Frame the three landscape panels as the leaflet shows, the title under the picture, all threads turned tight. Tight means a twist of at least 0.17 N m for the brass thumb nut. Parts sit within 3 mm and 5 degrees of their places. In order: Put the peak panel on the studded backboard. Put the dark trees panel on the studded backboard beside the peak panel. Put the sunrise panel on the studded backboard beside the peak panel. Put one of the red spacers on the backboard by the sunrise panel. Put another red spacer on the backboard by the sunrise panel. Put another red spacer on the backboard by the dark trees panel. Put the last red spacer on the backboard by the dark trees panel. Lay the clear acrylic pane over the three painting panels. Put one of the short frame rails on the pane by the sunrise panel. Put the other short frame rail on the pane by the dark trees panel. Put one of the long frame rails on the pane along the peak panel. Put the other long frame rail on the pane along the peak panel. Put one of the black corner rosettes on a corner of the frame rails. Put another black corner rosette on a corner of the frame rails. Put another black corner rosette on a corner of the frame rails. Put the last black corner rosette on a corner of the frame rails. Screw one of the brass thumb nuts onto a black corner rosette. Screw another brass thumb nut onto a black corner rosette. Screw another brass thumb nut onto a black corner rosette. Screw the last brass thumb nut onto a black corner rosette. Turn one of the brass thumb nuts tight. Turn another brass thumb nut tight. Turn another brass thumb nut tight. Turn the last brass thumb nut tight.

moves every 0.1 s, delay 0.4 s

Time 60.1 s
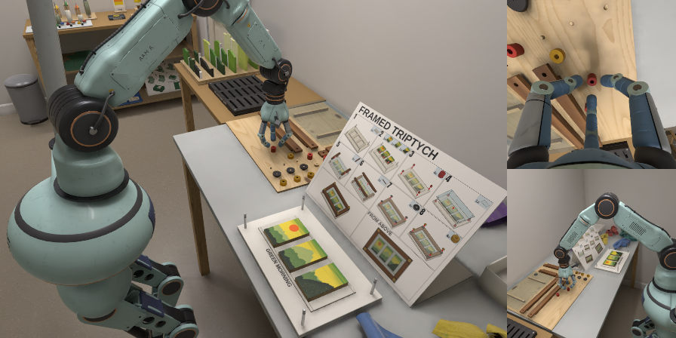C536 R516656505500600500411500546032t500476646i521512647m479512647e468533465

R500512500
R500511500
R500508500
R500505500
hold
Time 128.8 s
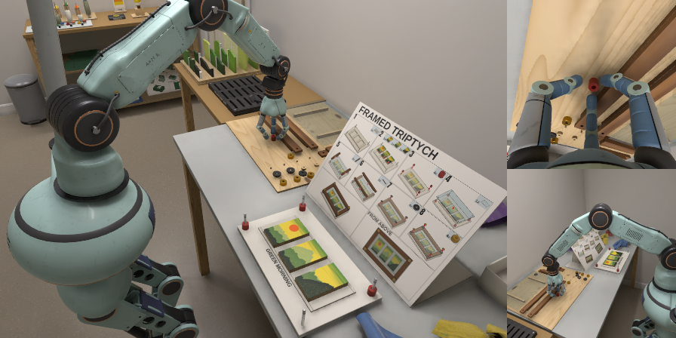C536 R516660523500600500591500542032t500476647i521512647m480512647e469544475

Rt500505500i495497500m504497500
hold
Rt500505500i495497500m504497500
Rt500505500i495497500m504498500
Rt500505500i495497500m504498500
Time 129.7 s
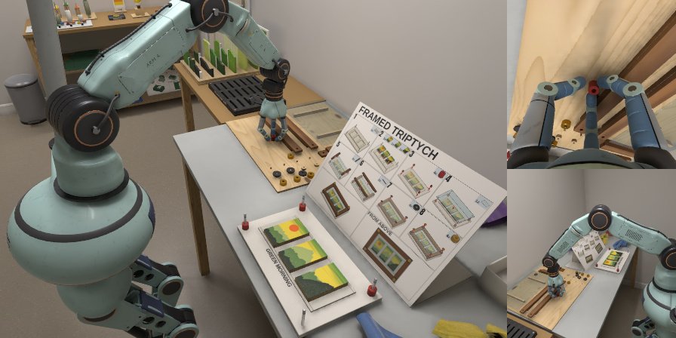C536 R516662523500600500591500542020t500482647i516509647m484509647e469545475

Rt500505497i489493495m511494495
R500498500t500506497i490494495m510494495
R500493500i491496495
R500491500m509495496
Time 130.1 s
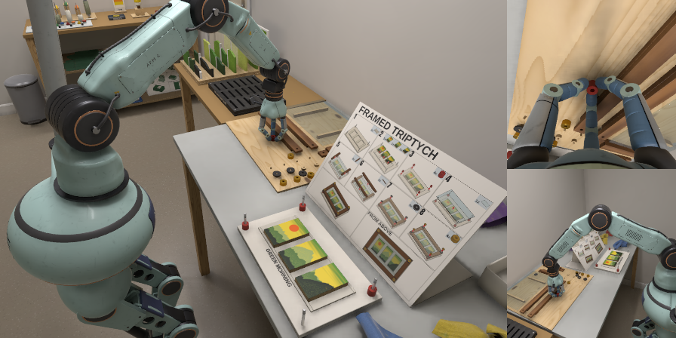C536 R516662523500600501591500542015t500487647i514508647m485509647e469545475

R500492500
R500495500m509496496
R500497500
hold
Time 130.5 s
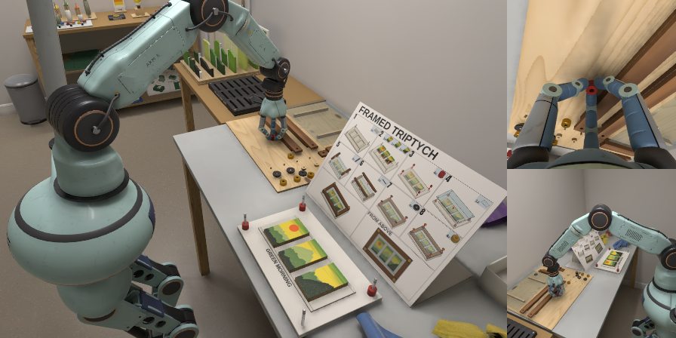C536 R516660523500600501591500542012t500487646i512506647m486507646e469544475

hold
R500490490
R501481477
R502479463
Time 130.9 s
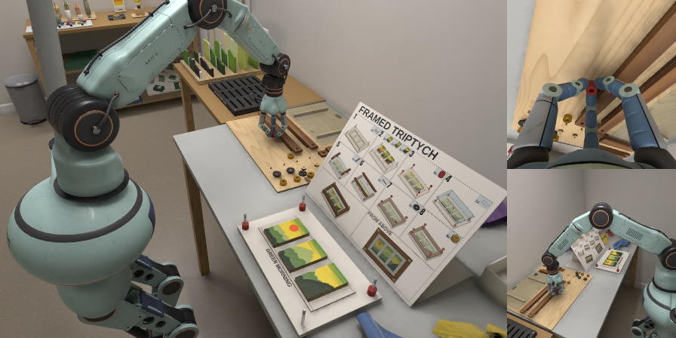C536 R516658523500600501591500542012t500487646i512506646m486507647e468542474

R502483452
R502487447
R502490447
R502492446t500506497i491497496m509495495
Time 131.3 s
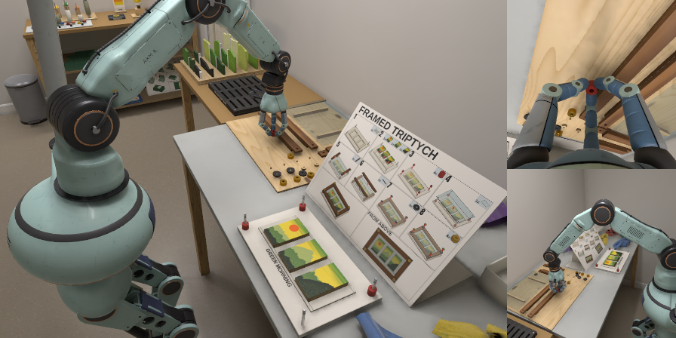C536 R516654519500600501591500542013t500487646i512506646m486508647e467538471

R502493445
R503494445
R503495446
R502495446
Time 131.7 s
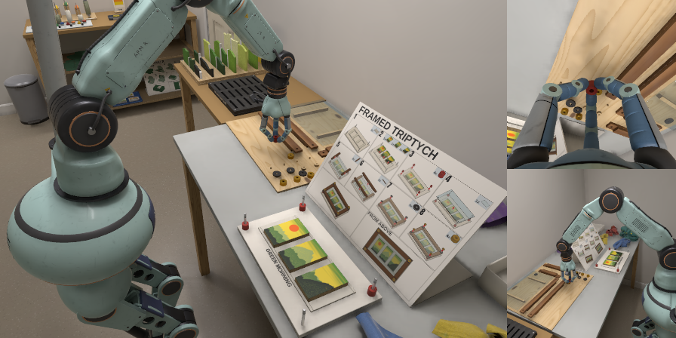C536 R517648496500600501591500542013t500487646i512506646m486508647e466526458

R502495446
R502496446
R502497445
R503498445
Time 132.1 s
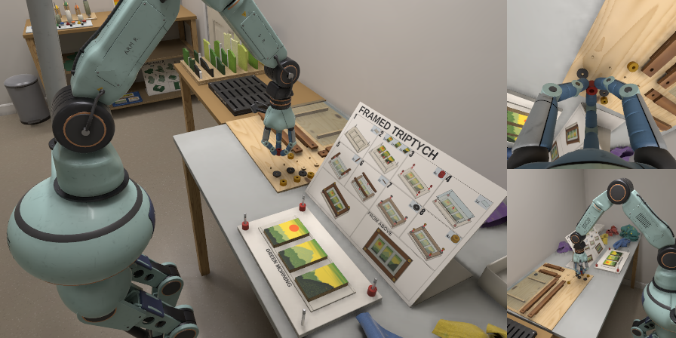C536 R518645472500600501591500542012t500487646i512507647m486507646e464519446

R503497446499500499500
R502497445
R502498445
R503499446
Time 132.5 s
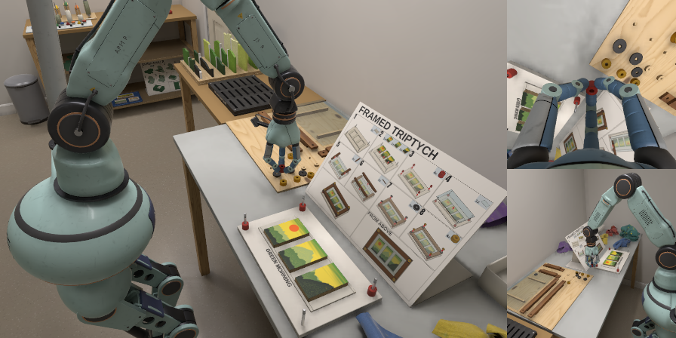C536 R519643448500600501591500542012t500487646i512507647m486507646e463515435

R502499446
R502499446
R502499446
R502499445
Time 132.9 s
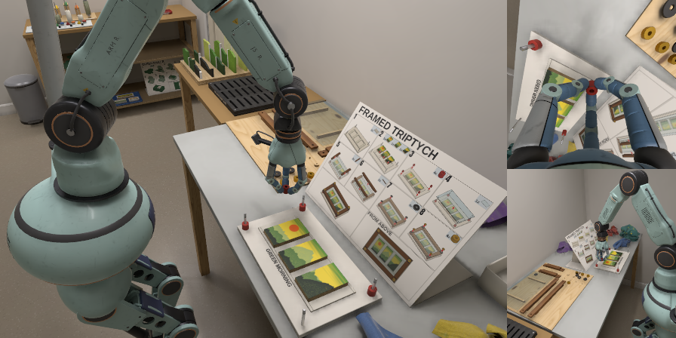C536 R520642424501600501591499542012t500487646i512507647m486507646e463514425

R503499445
R502500445
R502501445
R502501446
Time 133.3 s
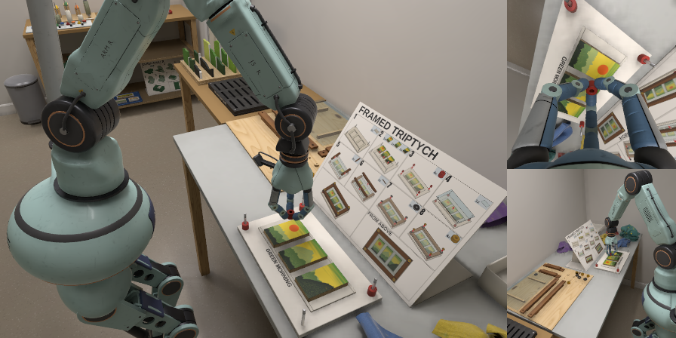C536 R521642400501600501591499542012t500487646i512507647m486507646e465515415

R502501446
R502502448
R502502453
R502502464
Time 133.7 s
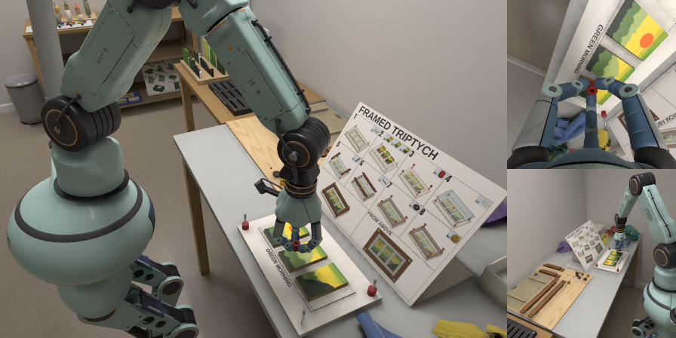C536 R522642375501600501591499542012t500487646i512507647m486507646e467518403

R501502476
R501502488
R501501496
hold
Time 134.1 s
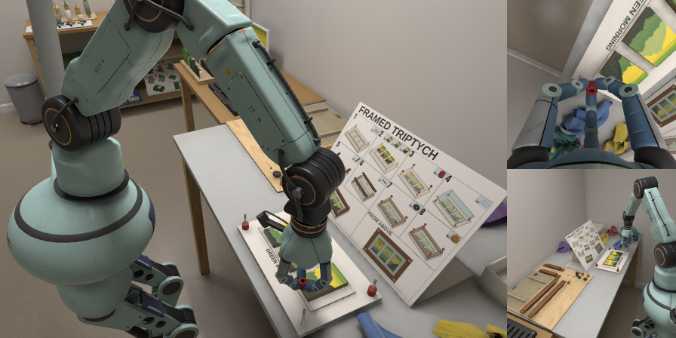C536 R523642352501600501591499542012t500487646i512507647m486507646e469524391

hold
hold
R499504501
R499508501500500501500
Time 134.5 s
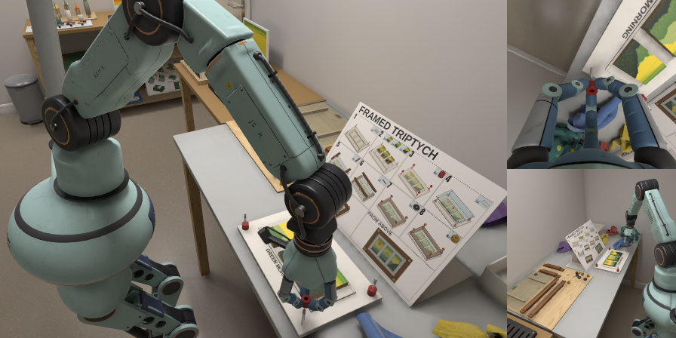C536 R523643346501600500591499542012t500487646i512507647m486507646e469527387

R500510500i492497496m510496495
R501509500
R500508500
R500508500
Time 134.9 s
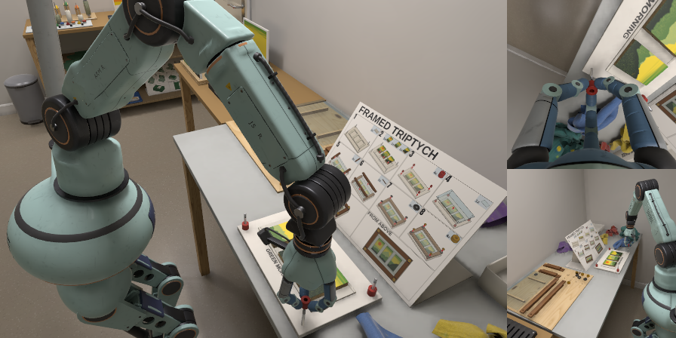C536 R523644346501600500591499542012t500487646i512507647m486507646e470527387

R500510500
R500510500
R500506500
R500503500
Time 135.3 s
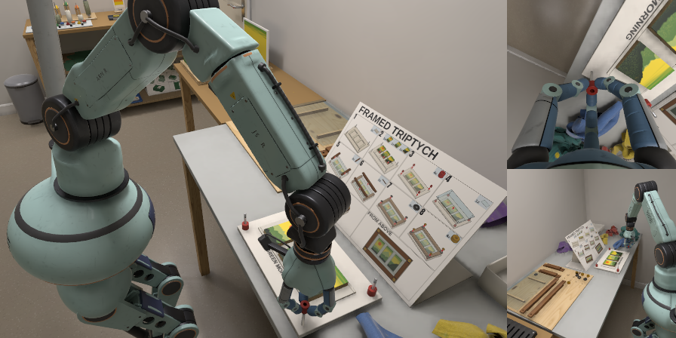C536 R523648346500600500591500542012t500487646i512507647m487508646e471529386

hold
hold
hold
R500505500
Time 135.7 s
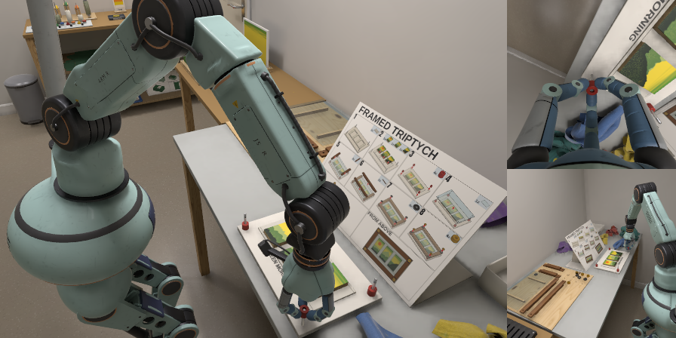C536 R523651346500600500591500542012t500487646i512507647m487508646e472531386

R499511500
R499516500
R500517501
R500514501t499504498i493498497m509495496
R500509500t499505498i492497497
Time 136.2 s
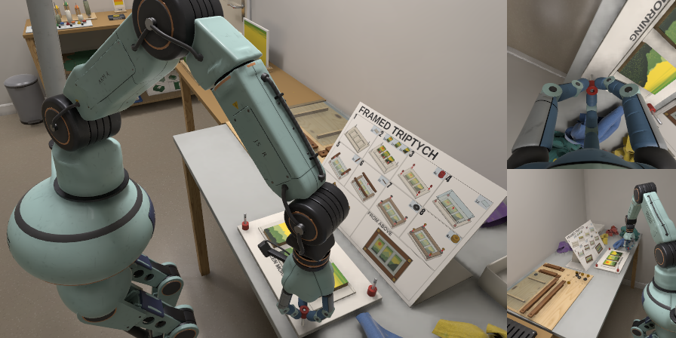C536 R523652346500600500591500542012t500487646i512507647m487508646e473532385

R500505500t499503499i495498498m507496497
hold
Rm508496496
Rt499504498i493498498m509495496
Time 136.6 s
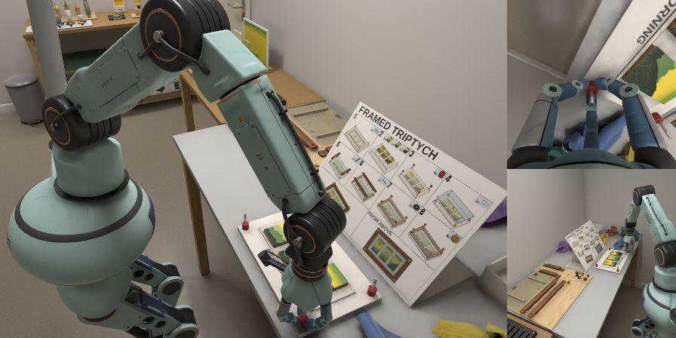C536 R523659346500600500591500542013t500487646i512507647m486508646e475535384

Ri495498498m507496497
Rt500501499i498499499m502499499
Rt500499500i501501500m499501500
Rt500497500i503502500m497502500
Rt500495500i505503500m496502500
Rt500492501i507504500m494503500
Ri505503500m497502500
Rt500497500i502501500m499501500
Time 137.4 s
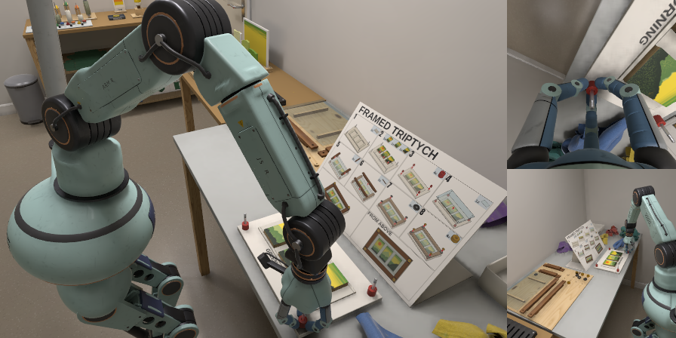C536 R523660346500600500591500542015t500486646i513508647m485509647e476536384

R500498500
R500490500
R500482500
R500475500
